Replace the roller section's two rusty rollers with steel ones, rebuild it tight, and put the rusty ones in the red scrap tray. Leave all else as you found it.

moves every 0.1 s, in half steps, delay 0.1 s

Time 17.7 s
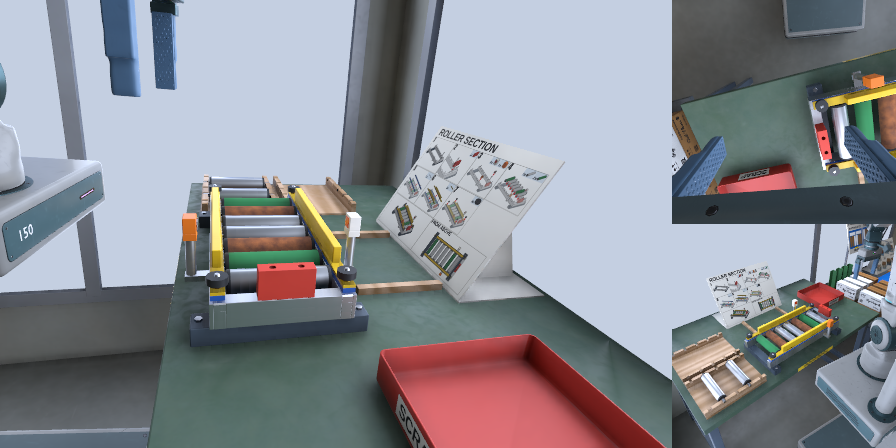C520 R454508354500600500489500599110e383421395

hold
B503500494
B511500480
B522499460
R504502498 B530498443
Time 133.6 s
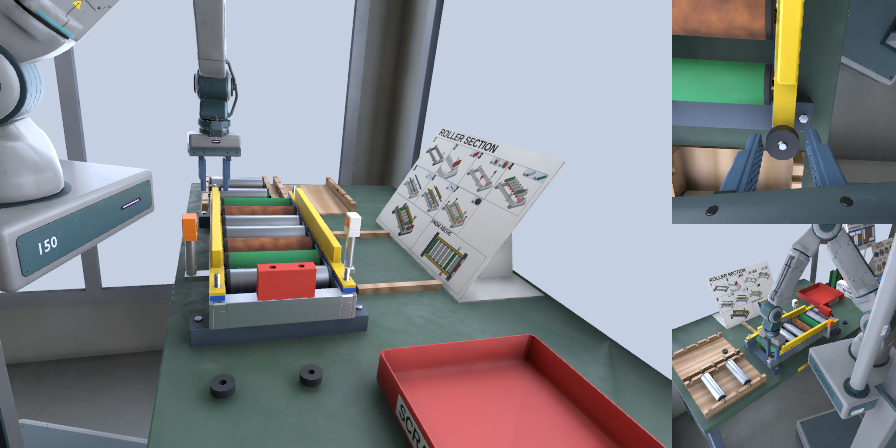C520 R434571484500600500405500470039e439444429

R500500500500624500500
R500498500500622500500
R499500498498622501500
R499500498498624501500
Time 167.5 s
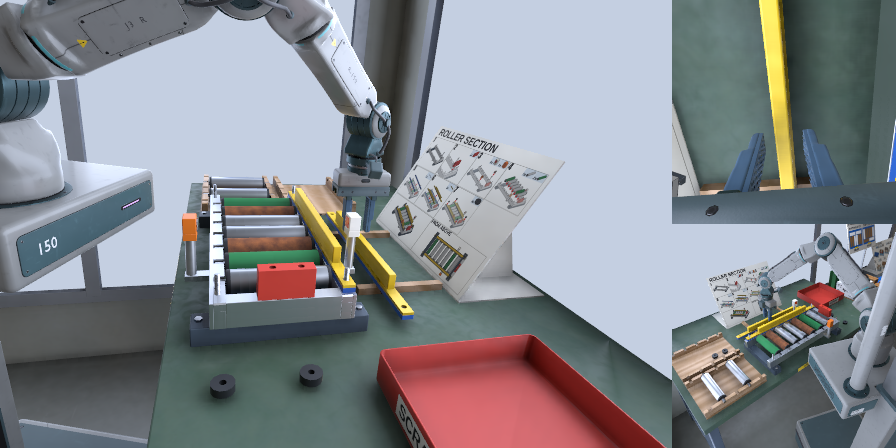C520 R516577457500600500404500473034e465472404

R448418485
R425436478
R407464471
R407486471
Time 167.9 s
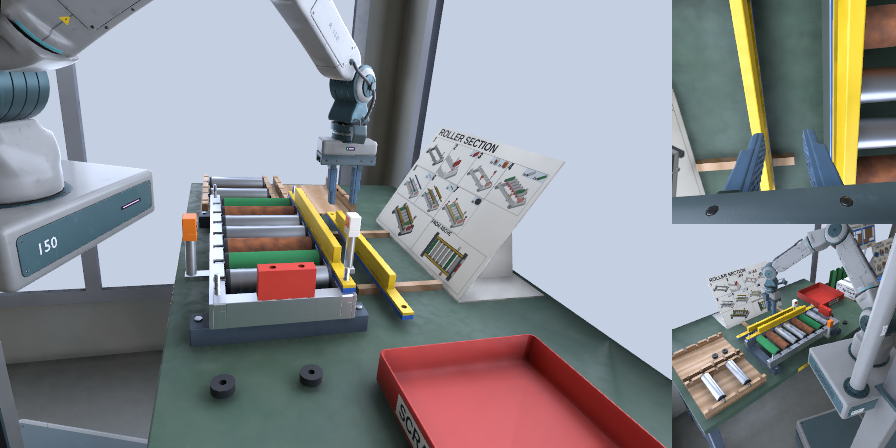C520 R507563454501600500404501473034e457457399

R425502478
R455508488
R481508493
R495502498
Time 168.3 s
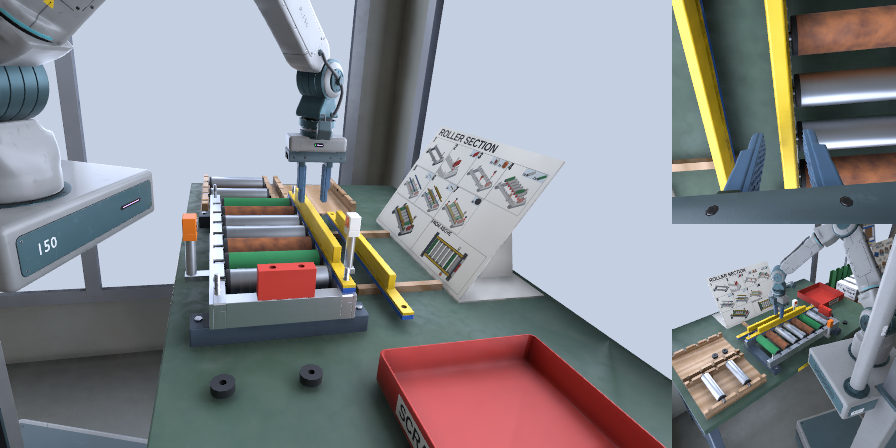C520 R491563450500600500404501473034e449448397

hold
hold
R500522500e514516498
R500544500
R502552499
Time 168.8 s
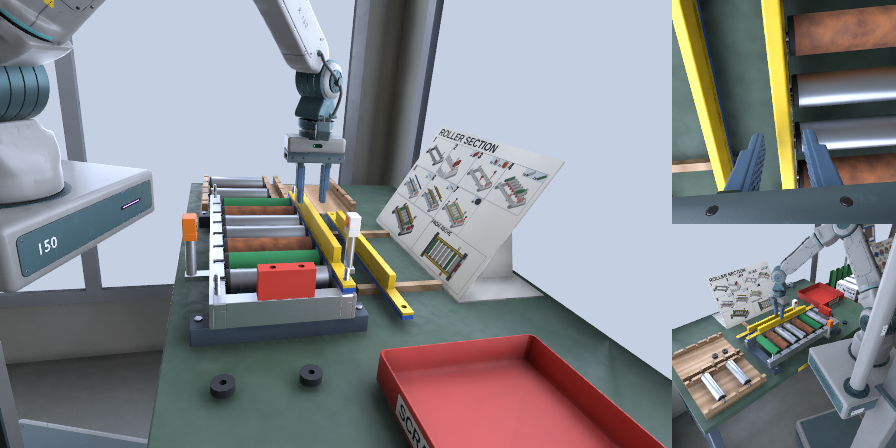C520 R491564450500600500404500473034e450449396

R500546500
R500534500
R500526500
R500512500
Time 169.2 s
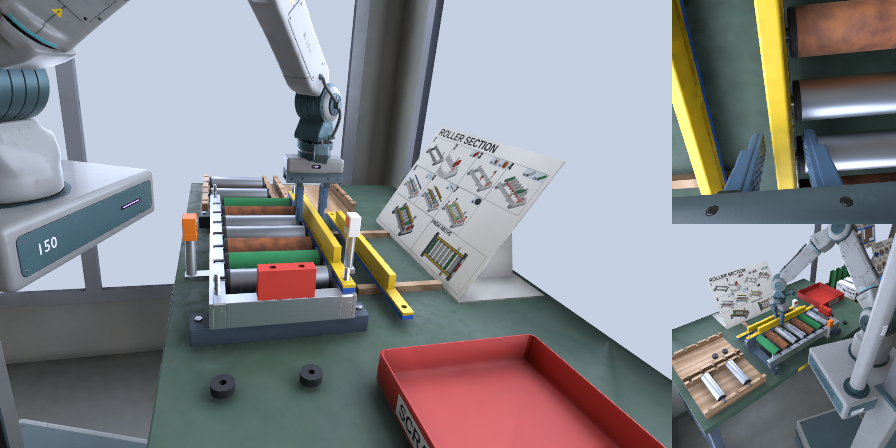C520 R491573450500600500404500473034e454454398

hold
hold
R500500500
R500500500500500500465
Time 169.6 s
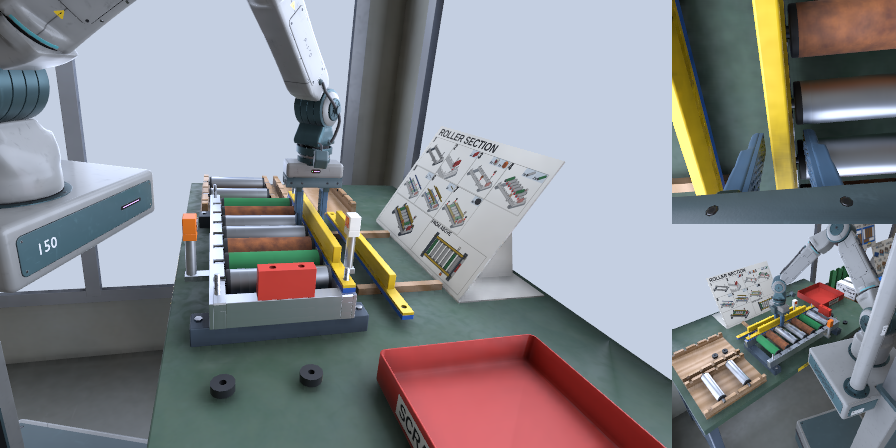C520 R491575450500600500404500473034e455455399

hold
hold
hold
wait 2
R501484502
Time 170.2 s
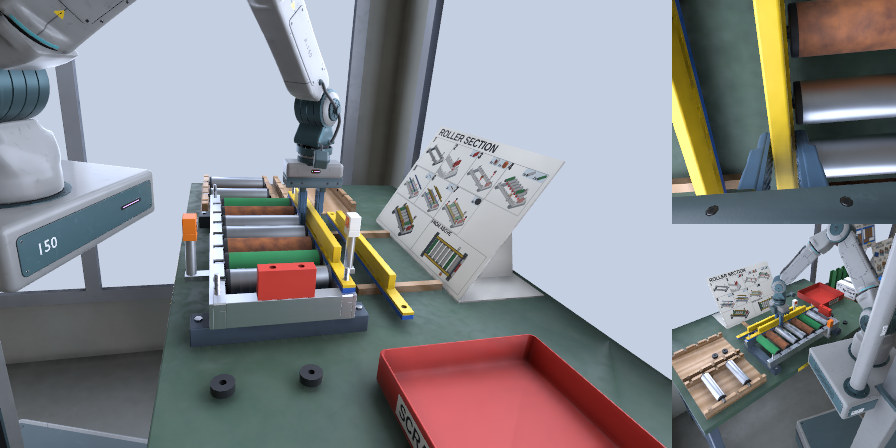C520 R491575450500600500404500473019e455455399

R501468502
R501456502
R500450500
R501438502
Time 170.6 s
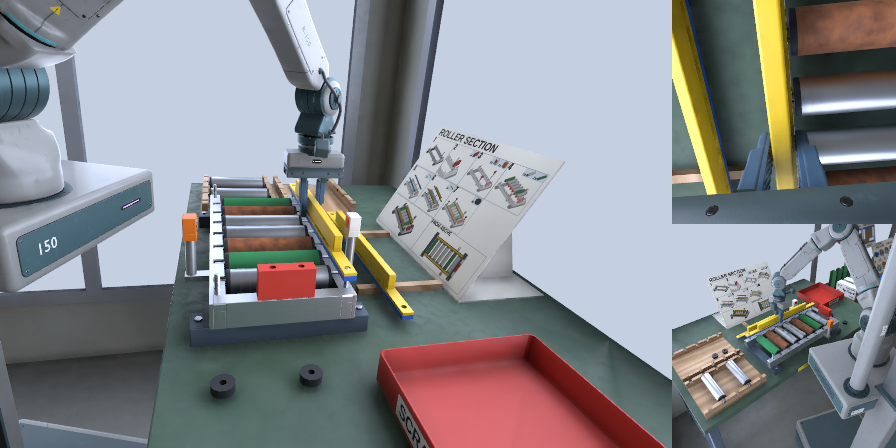C520 R491569450500600500404500473019e453452398

R504424500
R512406503
R525398506
R543420511
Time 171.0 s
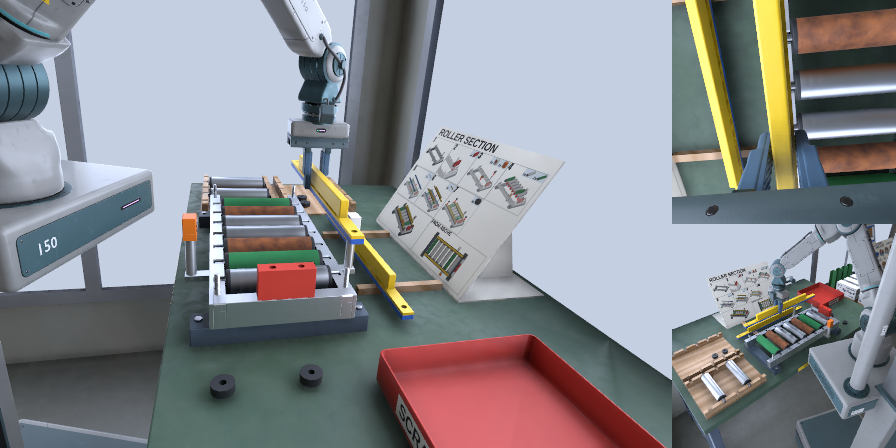C520 R493553450500600500404500473019e447446395

R561452516
R583484525
R600504530
R605532530
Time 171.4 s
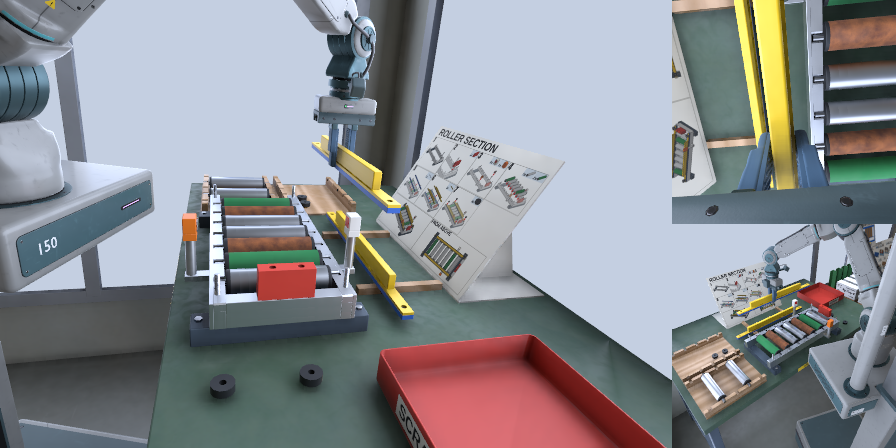C520 R506544454499600500404500473019e449448397

R599554526
R581578521e558592534
R561596517e550590531
R543610511e541586527
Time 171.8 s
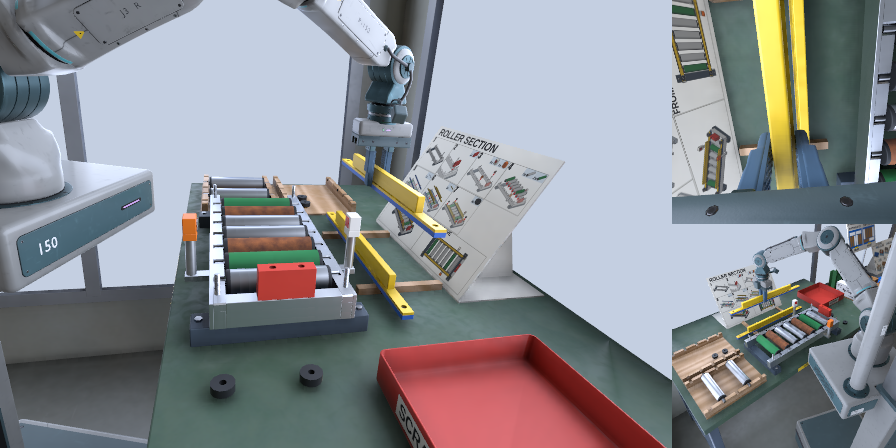C520 R525556459499600500404499473019e462465404

R530614508e534580524
R518608505e526570518
R507596501e520558515
R502572499
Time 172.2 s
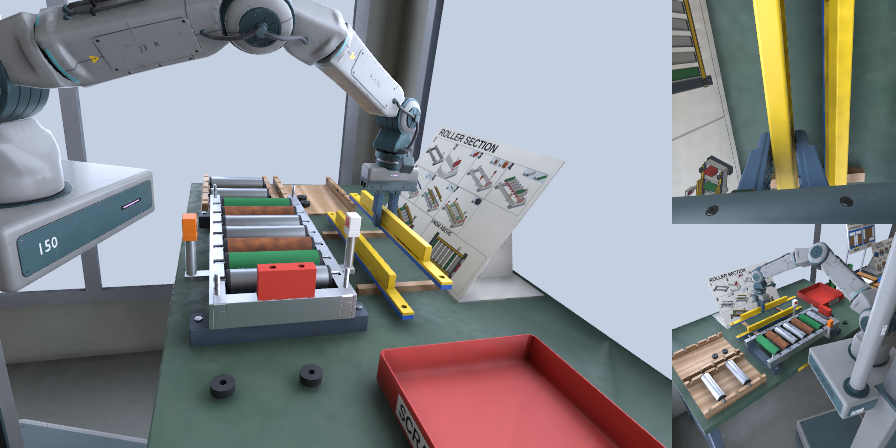C520 R531578461499600500404499473019e469482409

R500548500
R500530500
R498520501
R499510498
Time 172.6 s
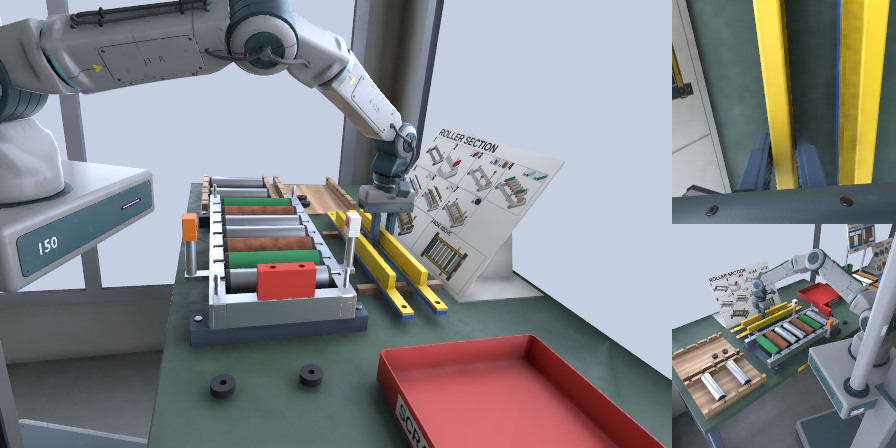C520 R531588461500600500404500473019e471489410

hold
hold
R500498500
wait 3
R500500500500500500515
hold
hold
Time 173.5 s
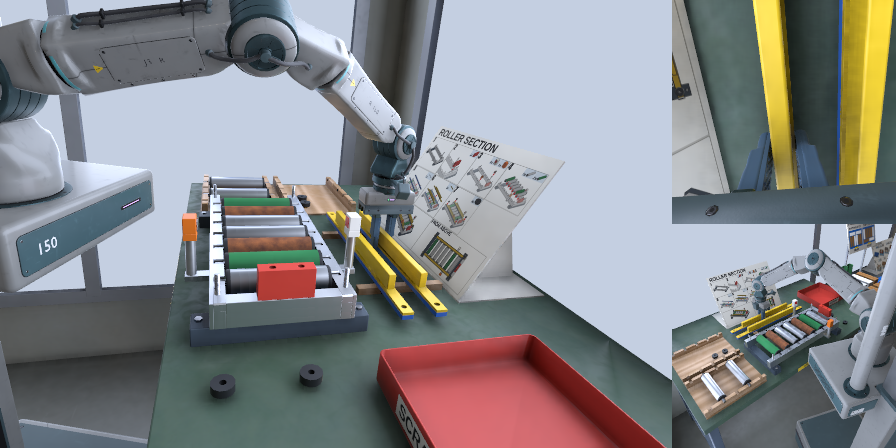C520 R531589461500600500404500473019e471489411

hold
hold
hold
R500494500
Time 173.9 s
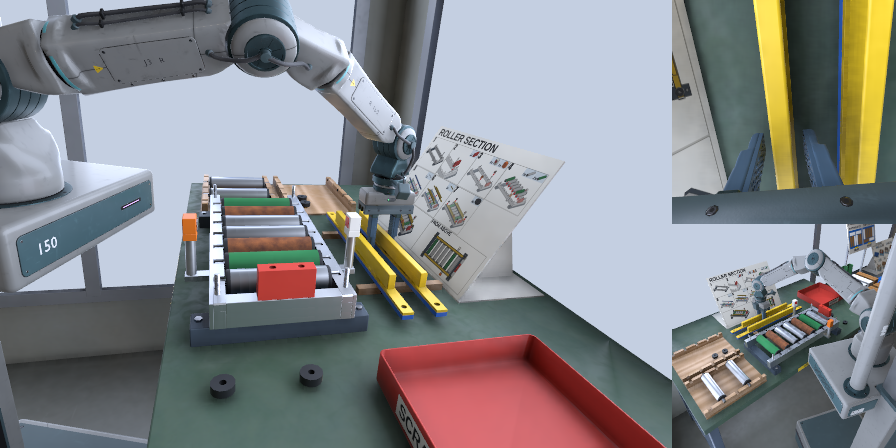C520 R531589461500600500404500473034e471489411

R499478498
R499460498
R499448498
R494440501500504500500
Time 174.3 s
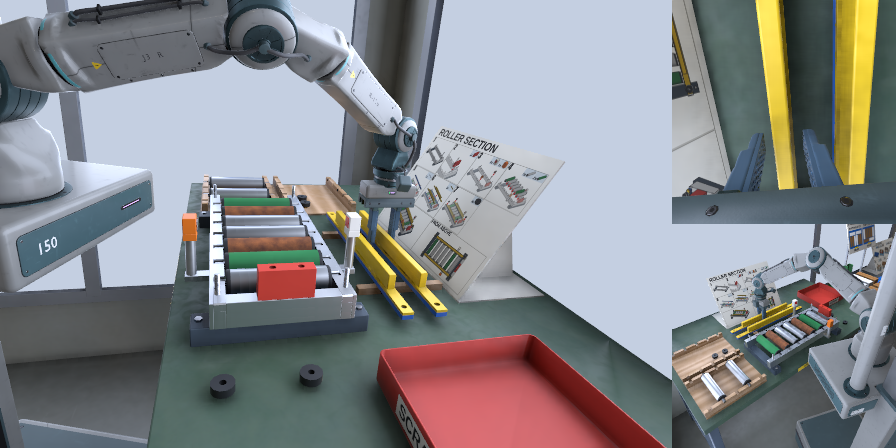C520 R531583461500600500404500473034e471487410

R480432500500510500500
R456426501500526500514
R423428501500552500500
R393440502499572503500
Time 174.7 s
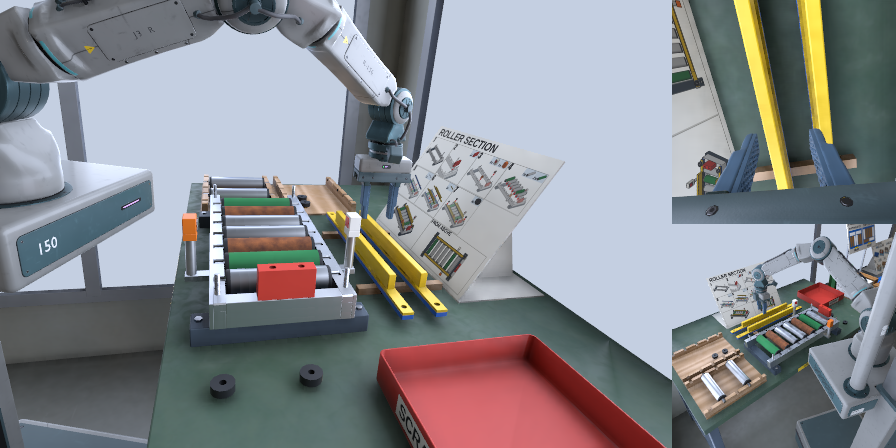C520 R525570461501600500401501485048e467476408

R376458504499582503500
R368474503499584503500
R364484503501586502500e426412517
R364490503501586502500e426422522
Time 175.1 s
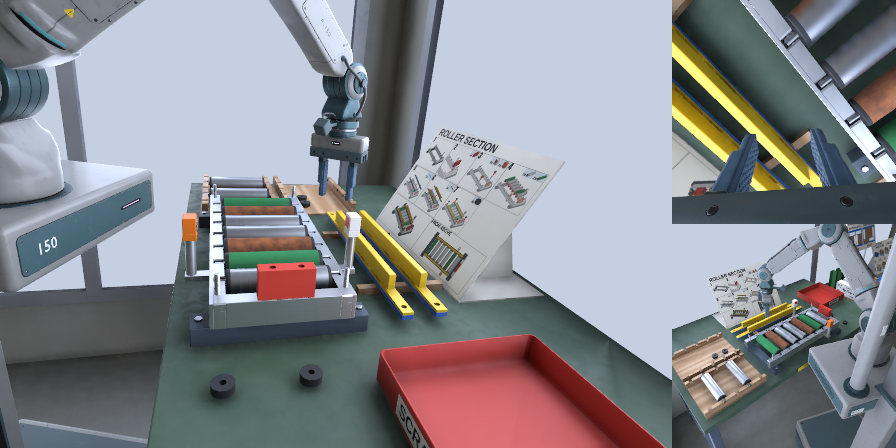C520 R500562462500600500409500541048e454454409

R367494504501584502500e425434529
R369500504499580503500
R368504503499578503500
R378508500499568503500
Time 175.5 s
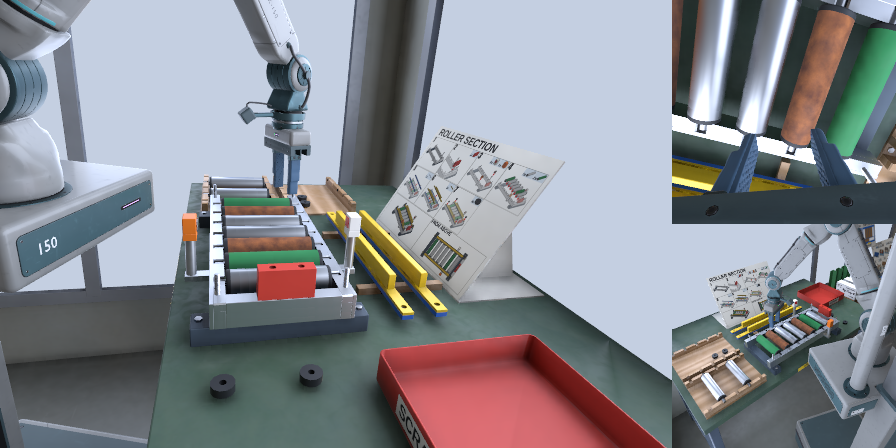C520 R473561463501600500446500584048e438439415

R401514501501546502500
R432522501501524502500
R465528501500510500500
R488526499
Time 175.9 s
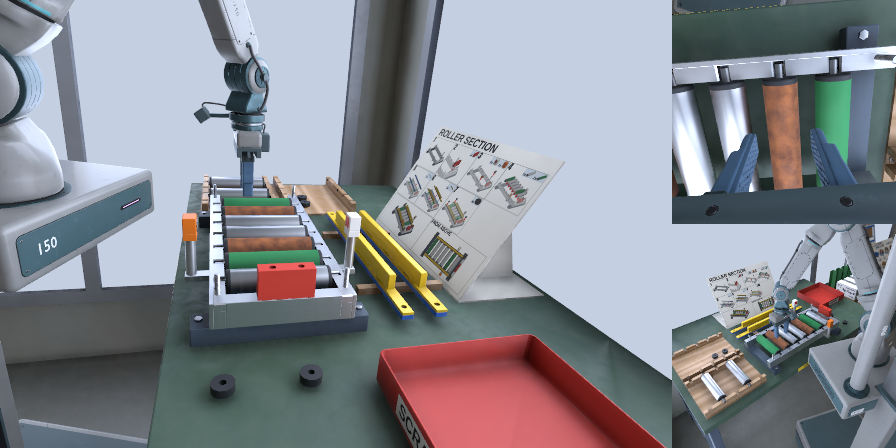C520 R455565463500600500473500596048e427434421

hold
hold
hold
hold
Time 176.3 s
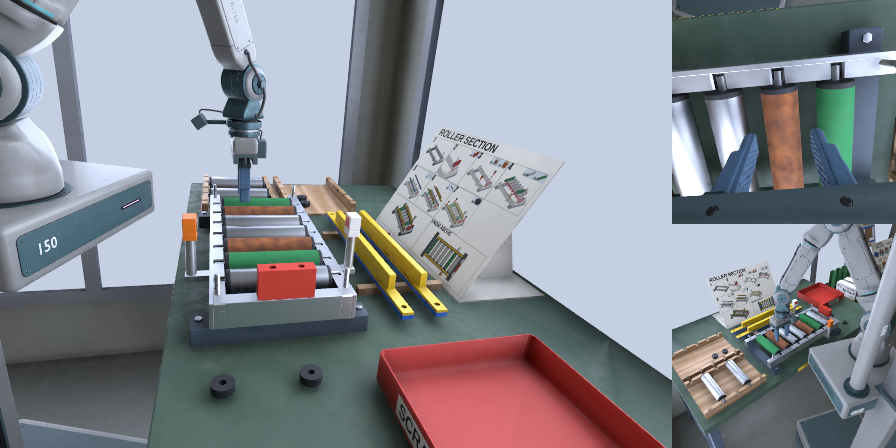C520 R455567463500600500473500596048e428435423

R509520500
R516540501
R513550500
R506546499
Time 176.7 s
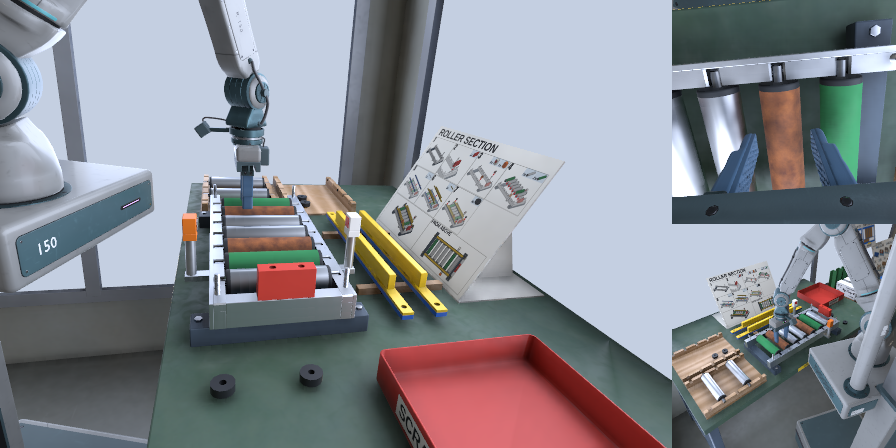C520 R457572463500600500473500596048e431437425

R499536498
R500526500500500500500
R500514500
hold
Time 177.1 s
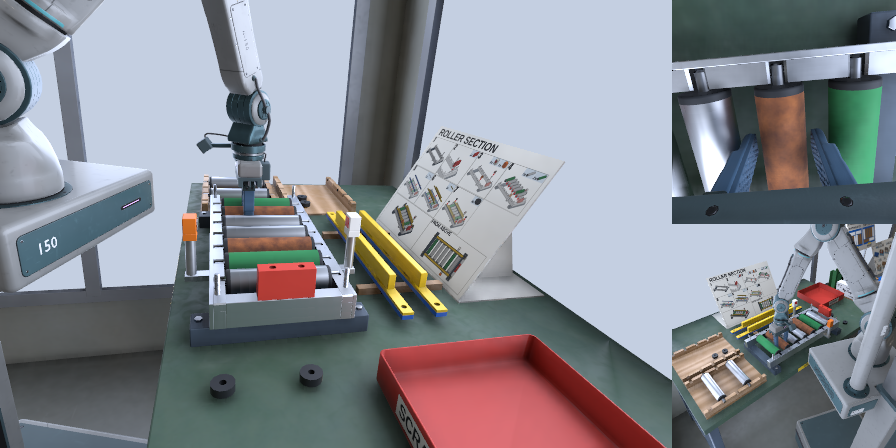C520 R457579463500600500473500596048e435442430

hold
R500500500500500500460
R500500500500500500460
R500500500500500500460
hold
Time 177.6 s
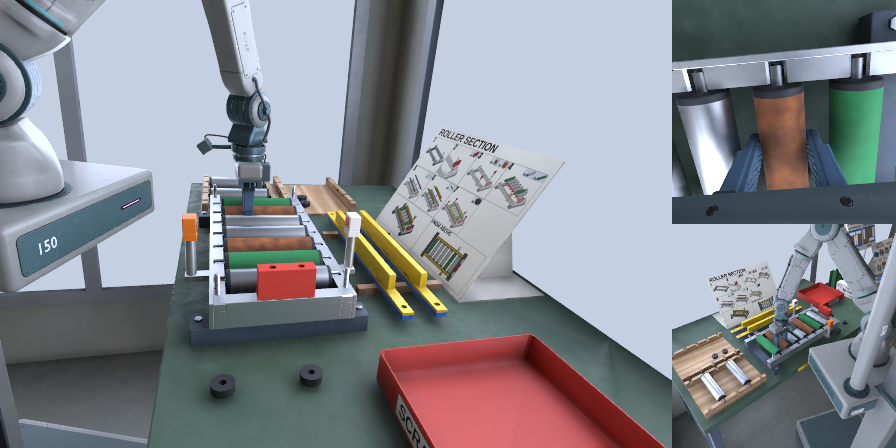C520 R457580463500600500473500596039e436442430

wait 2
R500478500
R500452500
R504426498
R508410489
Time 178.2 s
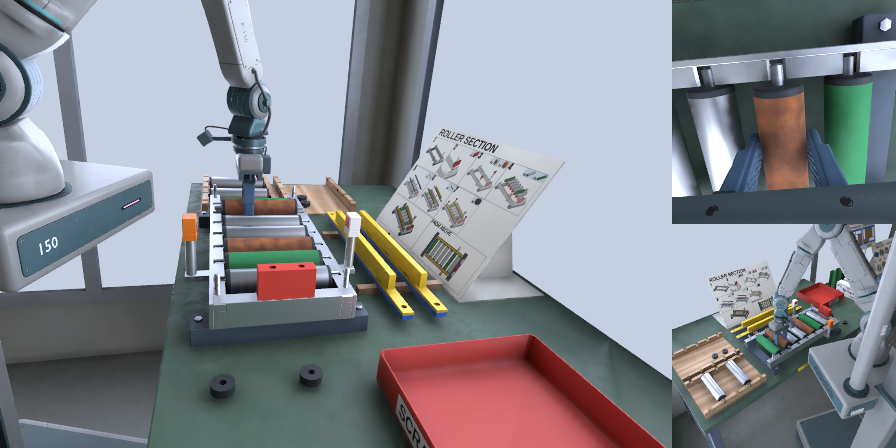C520 R457574463500600500473500596039e434440428

R525400468
R543400442
R563420417
R576446400
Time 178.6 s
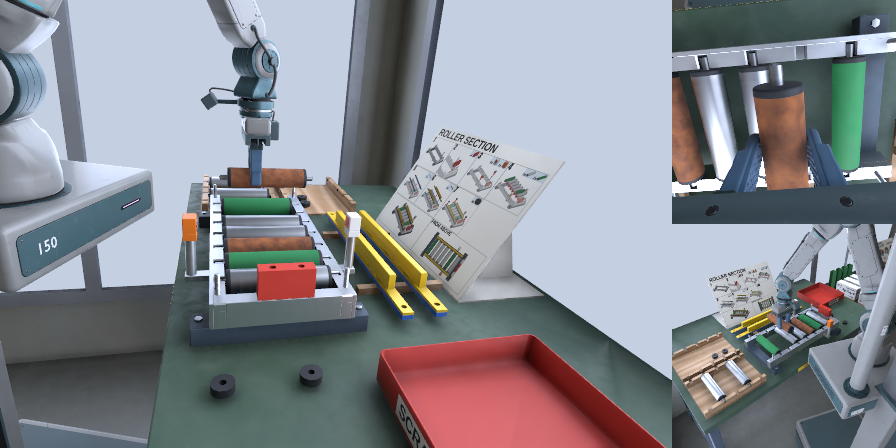C520 R463554455500600500473500596039e424430415

R584472387
R586488384
R585496385
R585500385e533518444
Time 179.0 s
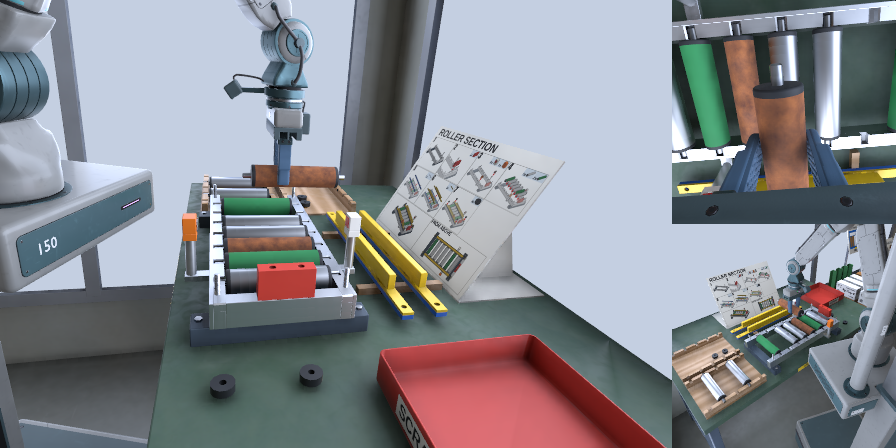C520 R479549433499600500473500596039e424429403

R585500385
R584500383
R585502385
R583502385
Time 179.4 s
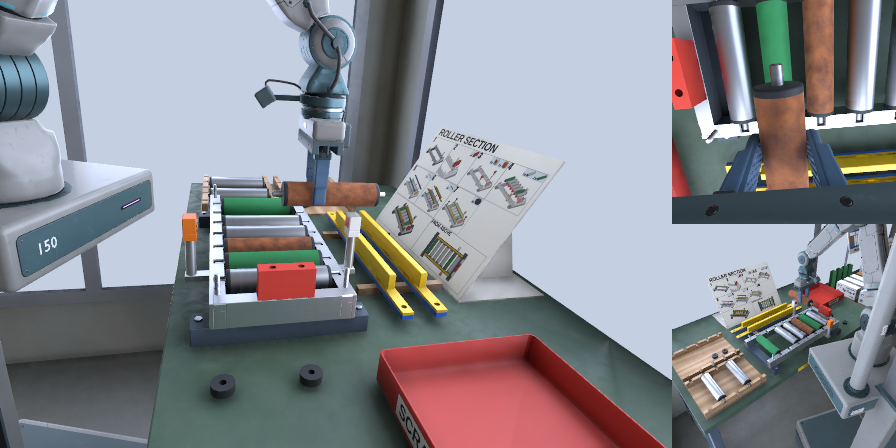C520 R496549409499600500473499596039e431433392

R585506385499500498500
R585506385
R583510385
R583514385
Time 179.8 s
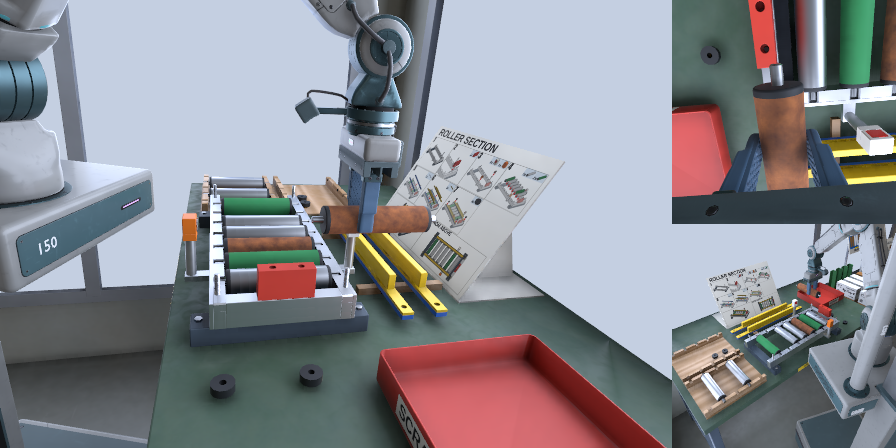C520 R513551386499600500473500596039e440442381

R583518385
R584522387
R582530388
R579540392
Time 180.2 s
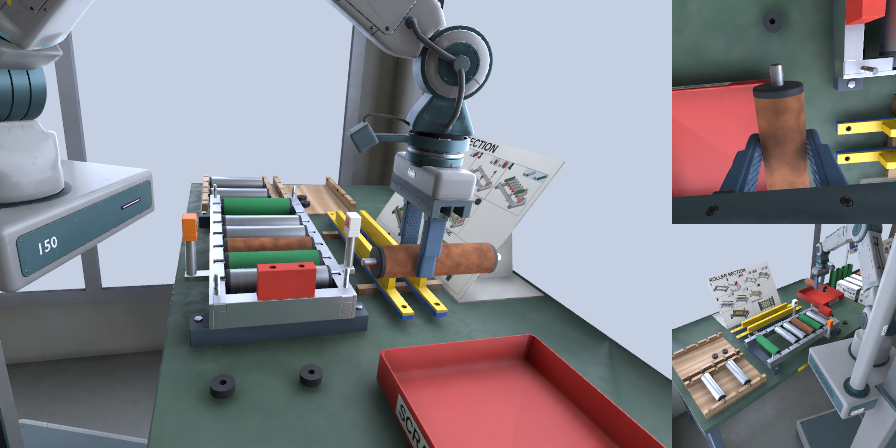C520 R529555363499600500473499596039e450456370

R574554399
R566566411
R546570438
R528564465
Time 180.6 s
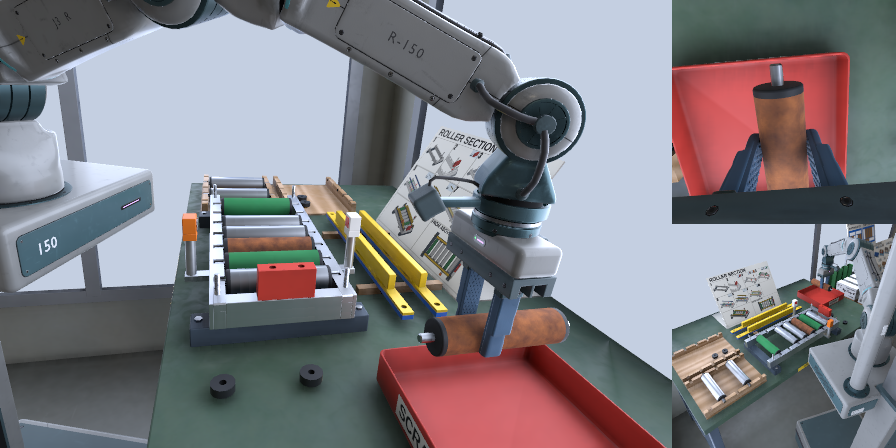C520 R543566343499600501473499596039e461480363

R512542488
R506522499
hold
hold
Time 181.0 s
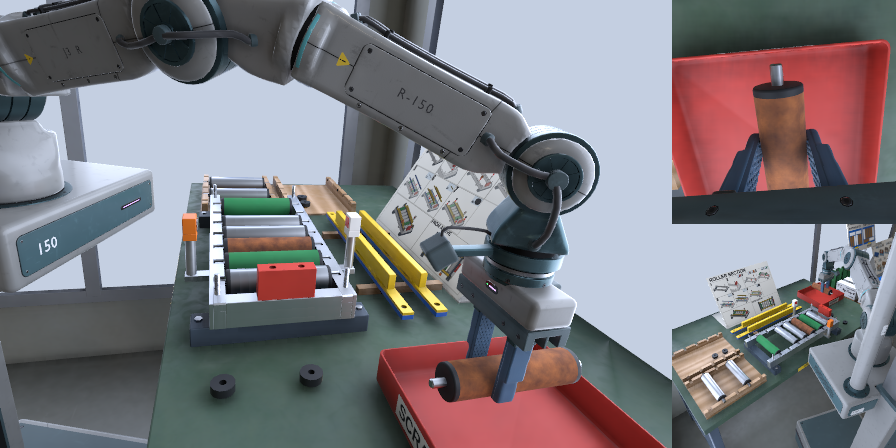C520 R546575340499600500473500596039e464492362

hold
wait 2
R499516498499498498500
R499534498
R497550499
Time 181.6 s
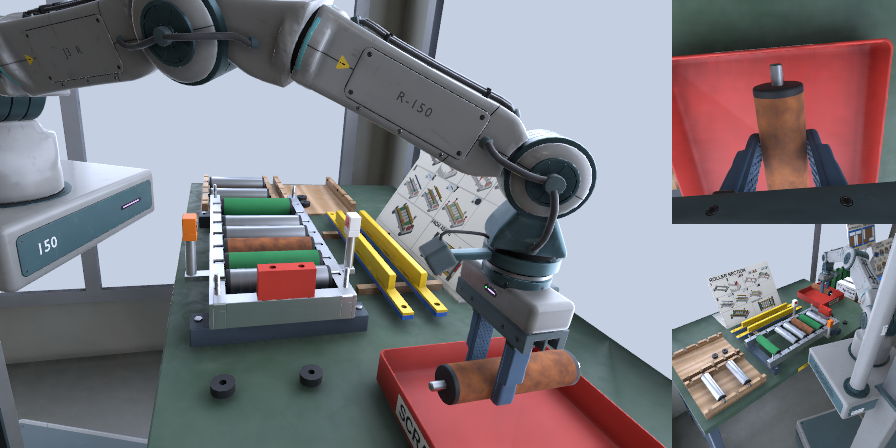C520 R546577340500600500472500596039e465492362

R500550500
R500542500
R500532500
R498522501
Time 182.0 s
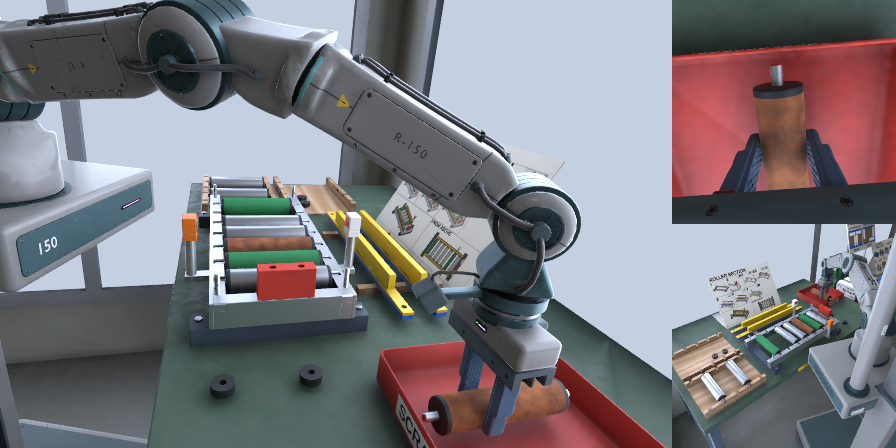C520 R546585340500600500472500596039e466498362

R498516501
R501508502
hold
hold
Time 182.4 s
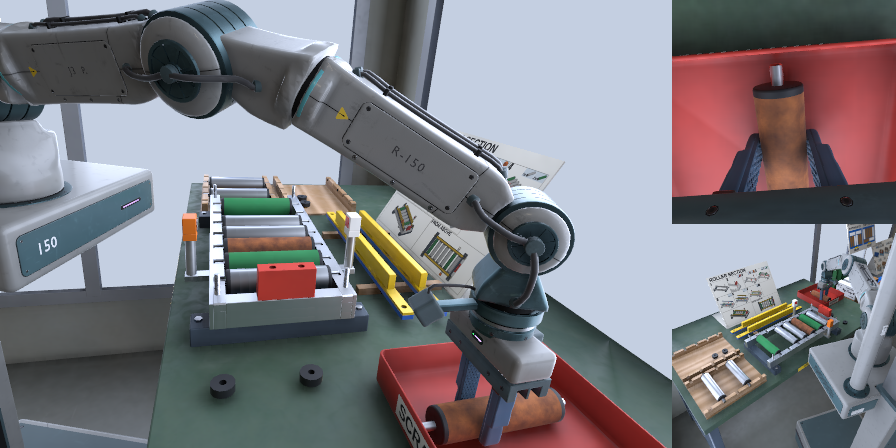C520 R546589340500600500472500596039e466500362

R500498500
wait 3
R500500500500500500514
R500500500500500500508
R500500500
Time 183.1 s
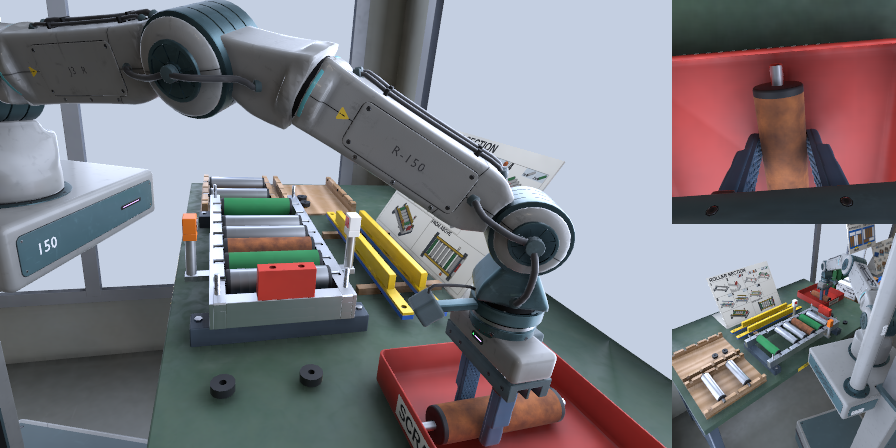C520 R546589340500600500472500596053e466500362

R500486500
R500470500
R500454500
R500448500
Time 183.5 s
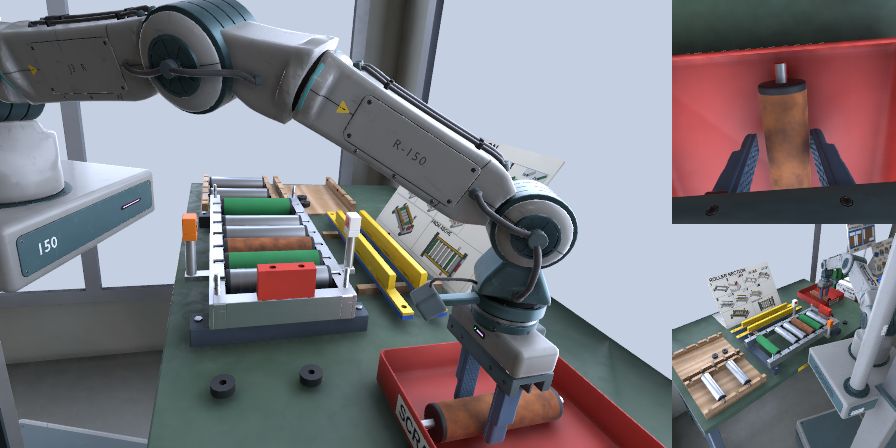C520 R546586340500600500472500596047e466498362

R497440504
R491434509500500500505
R470434530
R446436554
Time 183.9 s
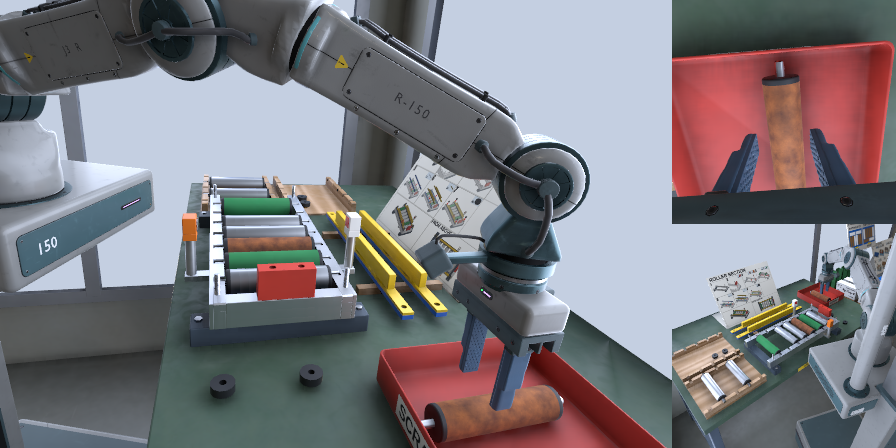C520 R545575341500600500472500596051e464490362

R424446578501500502497
R411456589
R407472593
R405478594
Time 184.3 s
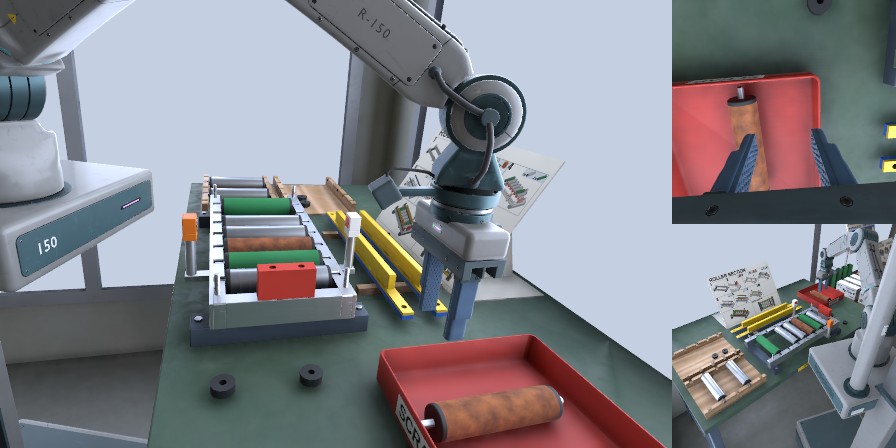C520 R532564355500600500472500596049e455465366

R404486596
R406488596
R406492596
R405494594
